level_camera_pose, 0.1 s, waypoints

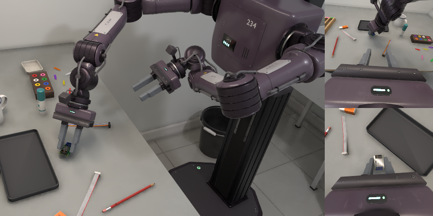R -182 727 748, -14 82 -55, -97 1 26, 29. L 15 610 906, -78 48 -40, -46 0 89, 46. Camera 763, 8 59 80, 99 -14 0
R455682437486582445403501526029 L504653477422548460454500589046

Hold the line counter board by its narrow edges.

R455682438476582448410500543024 L504653476422548460454500589046
